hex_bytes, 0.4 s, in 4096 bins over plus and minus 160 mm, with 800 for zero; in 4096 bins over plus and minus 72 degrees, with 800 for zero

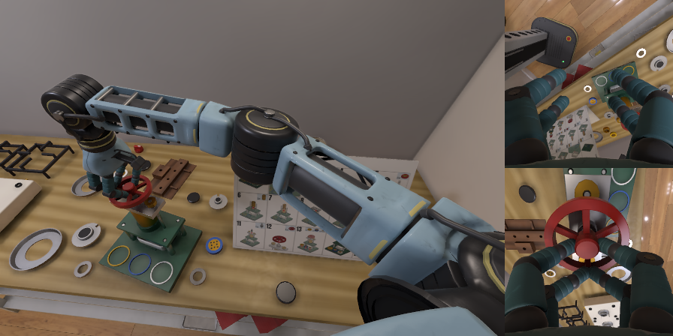R -303 402 331, -11 99 3, -32 -1 -95, 19, tips 17 -19 130, 19 16 130, -19 5 125, -19 -5 125. L -330 242 25, 0 100 0, -74 0 67, 49, tips 19 33 131, 19 -33 131, -19 -33 131, -19 33 131. Base. Head -29 46. Camera 665, 0 72 70, 100 0 0

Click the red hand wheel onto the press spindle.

7FC7FF7F0800800800F828097ED80E80080080080080D8108007E980F8007FE8008008008008DD800800800800800800800800800800800800800800800800800
